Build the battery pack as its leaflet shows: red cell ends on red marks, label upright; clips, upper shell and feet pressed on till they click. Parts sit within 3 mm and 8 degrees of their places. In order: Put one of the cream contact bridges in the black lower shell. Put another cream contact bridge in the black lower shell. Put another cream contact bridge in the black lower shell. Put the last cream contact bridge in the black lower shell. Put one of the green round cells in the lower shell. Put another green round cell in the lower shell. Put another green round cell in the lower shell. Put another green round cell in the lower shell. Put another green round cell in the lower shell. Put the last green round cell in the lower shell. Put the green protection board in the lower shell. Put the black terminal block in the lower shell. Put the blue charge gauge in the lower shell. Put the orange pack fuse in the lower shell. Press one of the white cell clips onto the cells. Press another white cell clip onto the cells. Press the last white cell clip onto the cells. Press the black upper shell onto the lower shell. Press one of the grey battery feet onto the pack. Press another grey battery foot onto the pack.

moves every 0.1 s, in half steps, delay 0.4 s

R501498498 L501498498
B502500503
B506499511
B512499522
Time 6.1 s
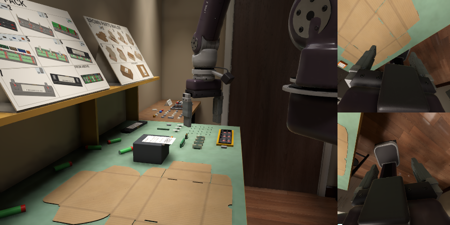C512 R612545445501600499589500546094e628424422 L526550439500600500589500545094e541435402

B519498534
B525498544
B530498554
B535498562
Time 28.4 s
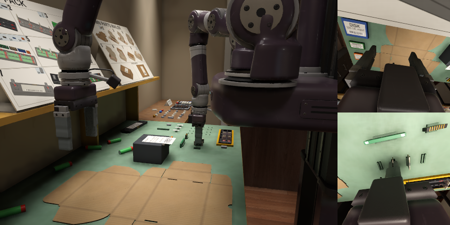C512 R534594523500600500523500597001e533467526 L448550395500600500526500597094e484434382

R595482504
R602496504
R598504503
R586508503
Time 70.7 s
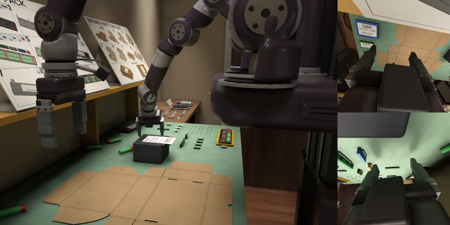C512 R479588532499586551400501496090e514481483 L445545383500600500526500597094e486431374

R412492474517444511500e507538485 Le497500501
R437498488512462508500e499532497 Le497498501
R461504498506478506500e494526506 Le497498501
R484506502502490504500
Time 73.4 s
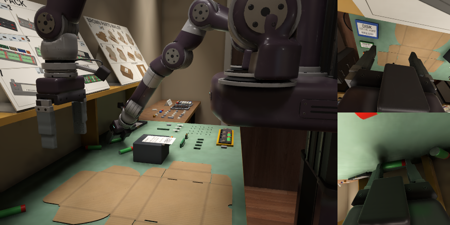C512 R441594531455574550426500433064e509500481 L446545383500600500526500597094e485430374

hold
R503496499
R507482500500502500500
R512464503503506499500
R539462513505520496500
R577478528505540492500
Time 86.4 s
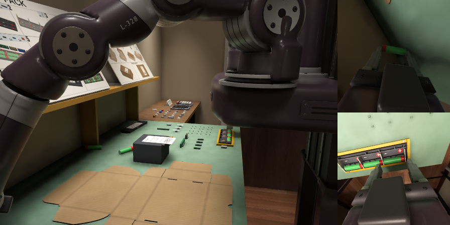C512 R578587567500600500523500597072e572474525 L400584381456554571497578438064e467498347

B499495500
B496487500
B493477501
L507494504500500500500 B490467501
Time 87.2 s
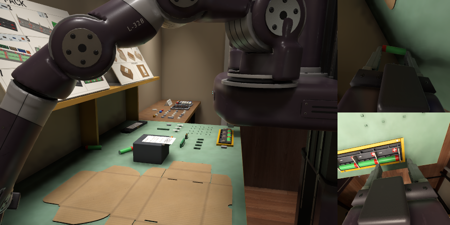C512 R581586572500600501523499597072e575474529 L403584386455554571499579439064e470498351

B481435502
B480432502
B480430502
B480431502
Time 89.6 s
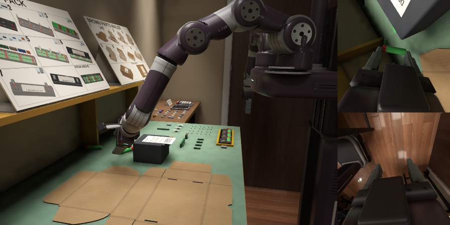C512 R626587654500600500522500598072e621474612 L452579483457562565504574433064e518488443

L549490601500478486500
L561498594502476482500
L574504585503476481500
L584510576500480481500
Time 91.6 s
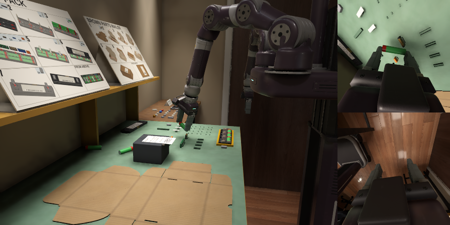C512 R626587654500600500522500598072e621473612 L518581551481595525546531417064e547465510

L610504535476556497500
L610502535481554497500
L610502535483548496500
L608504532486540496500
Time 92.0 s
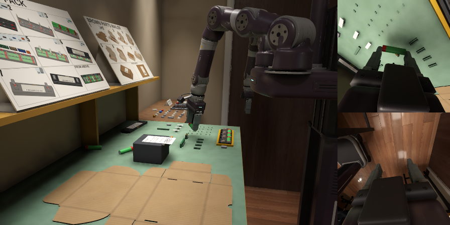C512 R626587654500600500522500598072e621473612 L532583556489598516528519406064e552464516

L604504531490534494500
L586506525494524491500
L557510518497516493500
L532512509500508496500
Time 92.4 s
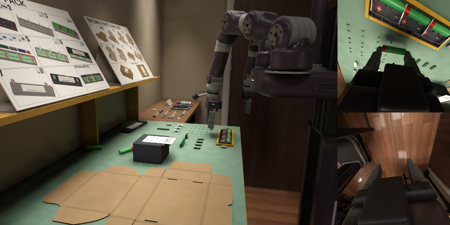C512 R626587654500600500522500598072e621473612 L555584563495600504493504400064e566467523

L512506503
hold
L498498499500500500500
hold
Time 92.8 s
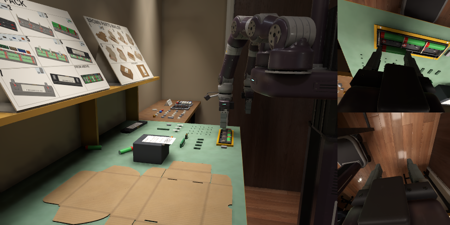C512 R626587654500600500522500598072e621473612 L571586568499600500477500403064e577471527

hold
L500500500
L500500504
L497500508
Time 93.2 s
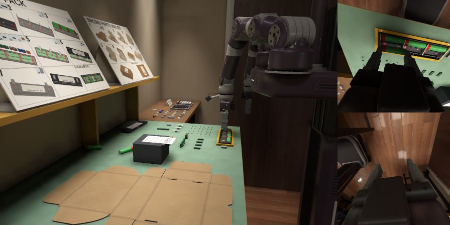C512 R626587654500600500522500598072e621473612 L571586568500600501476501403064e578472527

L497500508
L500504504
L501506498
L500508496
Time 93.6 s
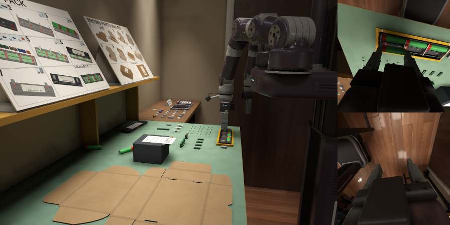C512 R626587654500600500522500598072e621473612 L571587569500600500476500403064e578473527

L499510497
L499510497
L499508497
L499508497
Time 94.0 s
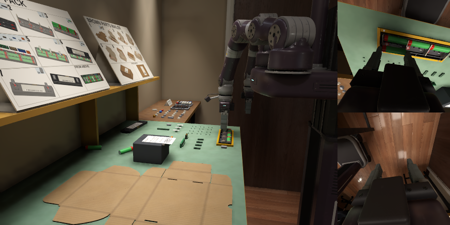C512 R626587654500600500522500598072e621473612 L571588570500600500476500403064e578475528

L501506498
hold
hold
hold
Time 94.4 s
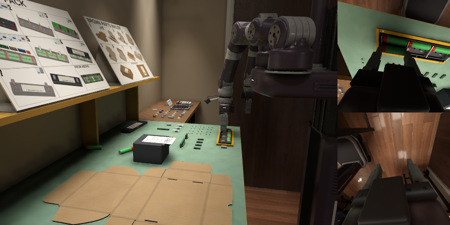C512 R626587654500600500522500598072e621473612 L571590570500600500476500403064e577477528

L499498497500500500510
L499498497500500500508
hold
hold
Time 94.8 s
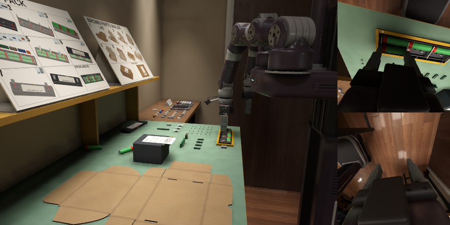C512 R626587654500600500522500598072e621473612 L571591570500600500476500403064e577478528

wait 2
L492494495498494499500
L474488488497482498500
L449484476494466498518
L424488463489448498500
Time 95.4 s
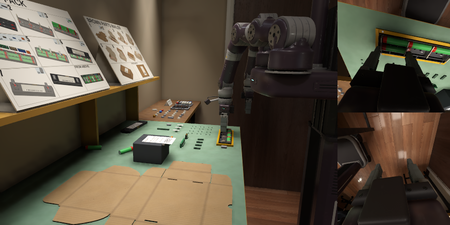C512 R626587654500600500522500598072e621473612 L571591570500600500476500403072e577478528

L408492455489438498500
L404494450488436500500
L402494449490436501500
L403496447492434502500
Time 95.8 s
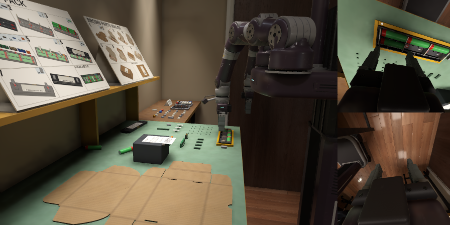C512 R626587654500600500522500598072e621473612 L566589568501600498489498401089e573476527

L403496447493434503500
L404496446493434503500
L404498446495432504500
L404498446500432504500
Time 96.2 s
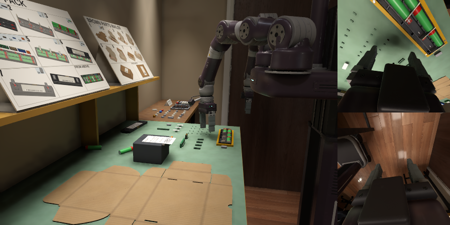C512 R626587654500600500522500598072e621473612 L546588558505600492534491406090e559476523

L404500446501432506500
L405500444501430506500
L408500443503430507500
L408500443506430506500
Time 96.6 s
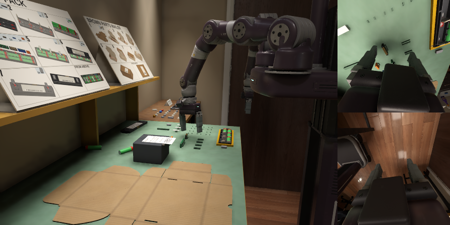C512 R626587654500600500522500598072e621473612 L526588548508599491574488433090e546477515

L408500443507430507500
L407500440509428508500
L409498439511430509500
L411498438512432510500
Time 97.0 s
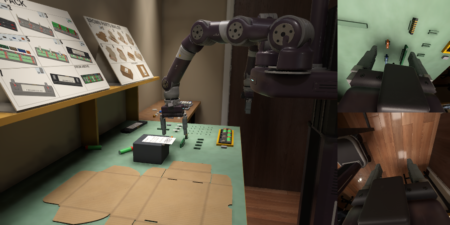C512 R626587654500600500522500598072e621473612 L506588536508600497597491478090e533479505

L412498437512434510500
L415498433512438510500
L420498432510448511500
L427496432506460513500
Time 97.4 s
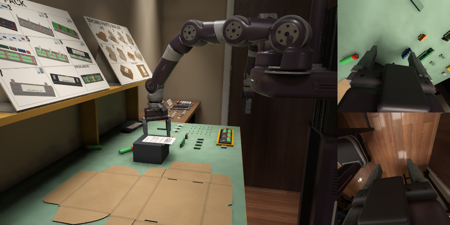C512 R626587654500600500522500598072e621473612 L486588524503600506596495528090e524480493

L444500443502472511500
L464508460500484507500
L481510478500494504500
L493504493501498503500
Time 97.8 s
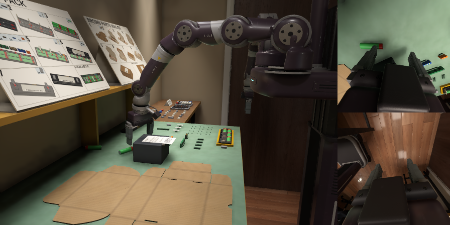C512 R626587654500600500522500598072e621474612 L468588511492599514575497566090e518482482

hold
hold
hold
hold
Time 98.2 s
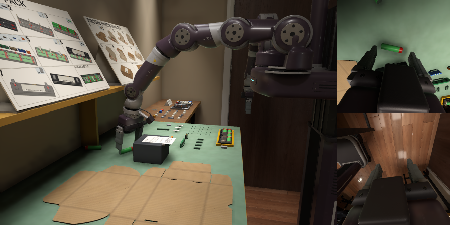C512 R626587654500600500522500598072e621474612 L459589502485598513565499576090e515485476

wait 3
L497506498500506500500
L492514497500510500496
L492518497500508500500
L497516498
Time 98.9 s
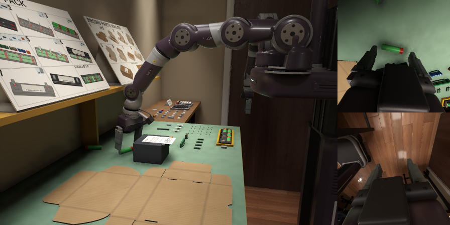C512 R626587654500600500522500598072e621474612 L459589502484598514564500576090e515486476

L498508499
hold
L501498498
L502500497500500500460
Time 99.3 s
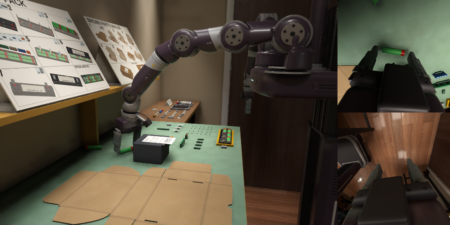C512 R626587654500600500522500598072e621474612 L457592502486598514568500573086e515490476

L501500498500500500460
L501498498502500501460
L501498498502502501490
L502498497500500500490
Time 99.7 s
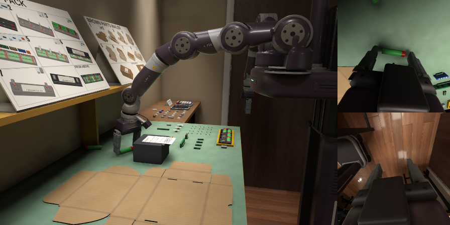C512 R626587654500600500522500598072e621474612 L457593502485598514568500573086e515492476

L501498498500500500490
hold
hold
L503494499
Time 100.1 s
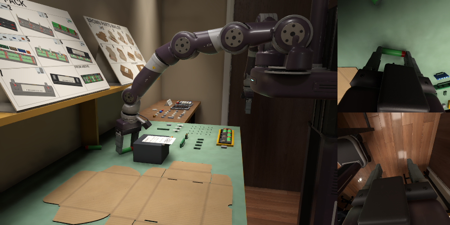C512 R626587654500600500522500598072e621474612 L457594502485598515569500573064e515492475

L504478505501498503500
L511464516500498504500
L531462541499500509500
L555472566496506509500
L573478575490518508500
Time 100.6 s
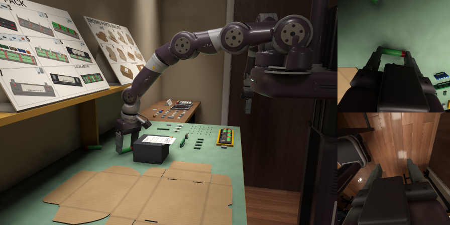C512 R626587654500600500522500598072e621474612 L457593502485598514569500573064e515492476

L584482569484526502500
L592486557483520496500
L598490544487510491500
L604494534491494487500
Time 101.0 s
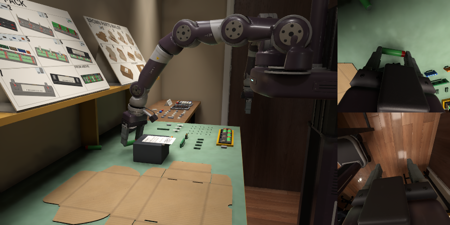C512 R626587654500600500522500598072e621474612 L463587511480597514569504573064e518481482

L608496524494482484500
L610496518496472483500
L609498515496470483500
L610500514495468485500
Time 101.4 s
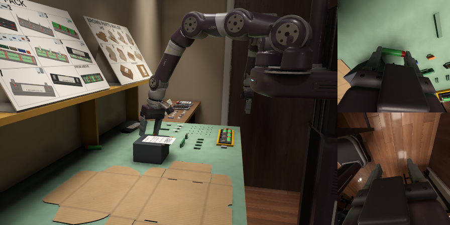C512 R626587654500600500522500598072e621473612 L481584524482598506578511562064e526473495

L610500514496468488500
L611498512498468489500
L611498512498470492500
L612498510497472493500
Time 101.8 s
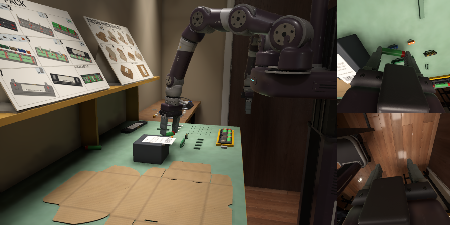C512 R626587654500600500522500598072e621473612 L504584529491600500567506574064e535467503

L611498512499472494500
L609500511500474496500
L608502510503476499500
L603502509504480500500
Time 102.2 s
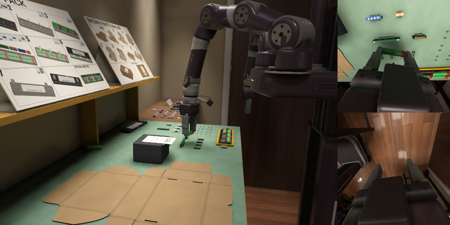C512 R626587654500600500522500598072e621473612 L527584532498600497550504587064e545463510

L593504507506484499500
L566510504506488499500
L539516502
L517512499
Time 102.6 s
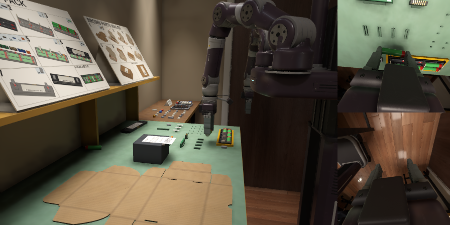C512 R626587654500600500522500598072e621473612 L549584535500600497533503594064e558461516

hold
L500500500500498500500
hold
hold
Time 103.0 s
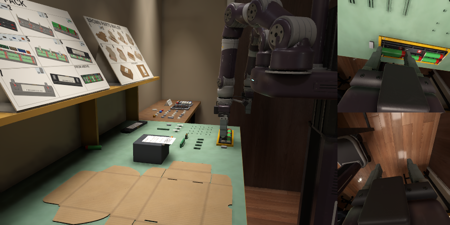C512 R626587654500600500522500598072e621473612 L564586536500600500525500597064e568461520

hold
L501500498
L500504500
L500508500502498501500
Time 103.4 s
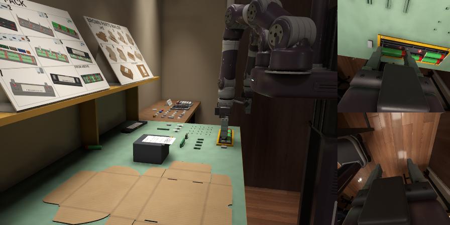C512 R626587654500600500522500598072e621473612 L565587536500600499524501597064e569462521

L500510500
L501510498
L499510497
L499508497
L501506498
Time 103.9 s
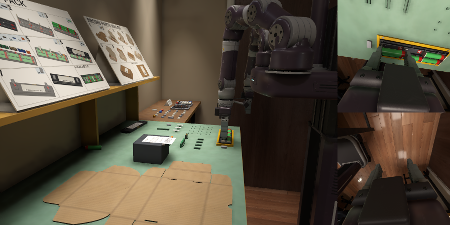C512 R626587654500600500522500598072e621473612 L565588537500600500524500597064e569463521

L501504498
hold
hold
hold
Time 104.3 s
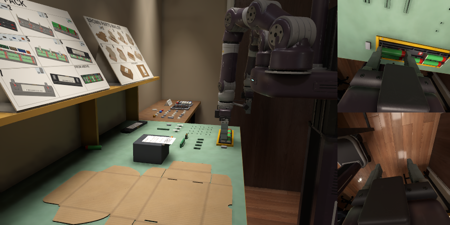C512 R626587654500600500522500598072e621473612 L565591537500600500523500597064e569465521

hold
hold
L498498499
hold
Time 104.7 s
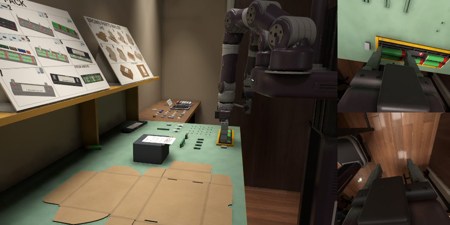C512 R626587654500600500522500598072e621473612 L565591537500600500523500597064e569466522

L499498497
hold
hold
hold
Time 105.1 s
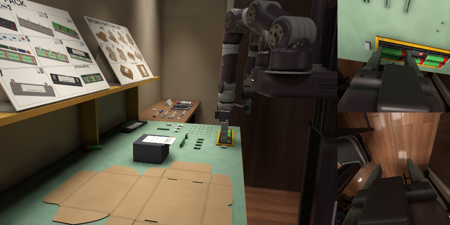C512 R626587654500600500522500598072e621473612 L565591537500600500523500597064e569466522

L501500498501500498510
L501500498501500498508
L499498497500500500500
hold
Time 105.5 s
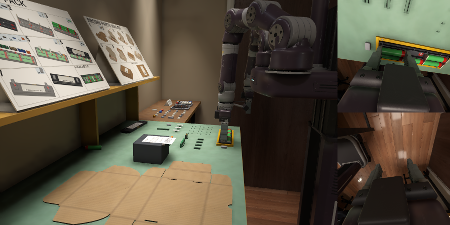C512 R626587654500600500522500598072e621473612 L564591537500600500523500597064e569466521

hold
hold
L497498498500498500500
L481490497498488499500
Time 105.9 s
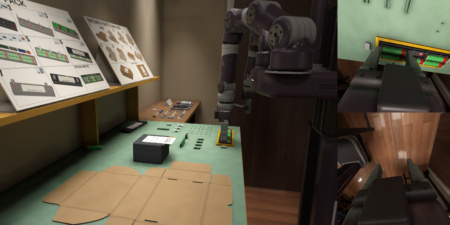C512 R626587654500600500522500598072e621473612 L564591537500600500523500597072e568466521

L460482496498474499460
L429480492498452499500
L405486489499436502500
L392492487501428503500
L389494491503426502500
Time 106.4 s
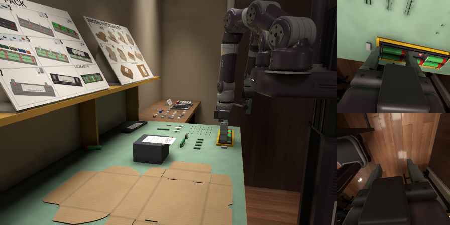C512 R626587654500600500522500598072e621473612 L563590536500600500520500598072e567465521

L389494491507428504500
L388496490508430505500
L389496488510432506500
L391496489511432509500
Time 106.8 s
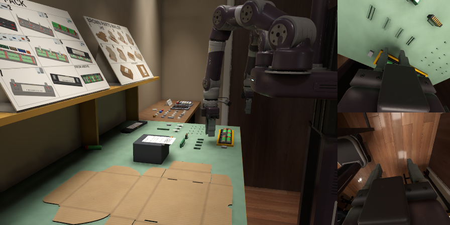C512 R626587654500600500522500598072e621473612 L545588535501600499479501598032e555464516

L391496489512434510500
L388496490517434511500
L389498488519436512500
L389498488520438513500
